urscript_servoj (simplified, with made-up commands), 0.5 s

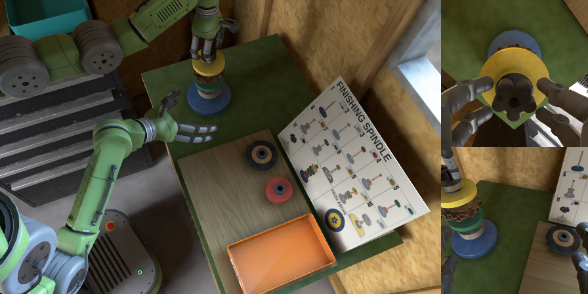R joints -31 -51 83 85 133 74 -84, 538 -41 240, 87 6 -50, 7 -100 1, 126, tips 18 -74 147, 18 74 147, -18 74 147, -18 -74 147. L joints -8 75 -7 45 120 148 157, 704 111 247, 0 0 -100, -87 -49 0, 45, tips 18 31 147, 18 -30 147, -18 -32 147, -18 32 146. Torso joints 733. Base. Camera 284 -482 1073, 28 34 -90, 80 -60 2
right: servoj([-0.5379, -0.8860, 1.4443, 1.4875, 2.3244, 1.2844, -1.4640])
right: rq_move(0)
right: set_thumb([0.018, -0.074, 0.147])
right: set_index([0.018, 0.074, 0.147])
right: set_middle([-0.018, 0.074, 0.147])
right: set_ring([-0.018, -0.074, 0.147])
left: servoj([-0.1383, 1.3086, -0.1204, 0.7782, 2.0926, 2.5828, 2.7446])
left: rq_move(164)
left: set_thumb([0.018, 0.031, 0.147])
left: set_index([0.018, -0.030, 0.147])
left: set_middle([-0.018, -0.032, 0.147])
left: set_ring([-0.018, 0.032, 0.146])
set_torso([0.733])
set_base([0.000, 0.000, 0.0000])

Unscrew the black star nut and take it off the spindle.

right: servoj([-0.5377, -0.8865, 1.4436, 1.4884, 2.3249, 1.2831, -1.4631])
left: servoj([-0.1405, 1.2645, -0.0314, 0.7301, 2.0925, 2.5789, 1.8920])
left: rq_move(165)
left: set_index([0.018, -0.031, 0.146])
left: set_middle([-0.018, -0.031, 0.147])
left: set_ring([-0.018, 0.031, 0.147])
set_base([0.000, 0.000, 0.0001])
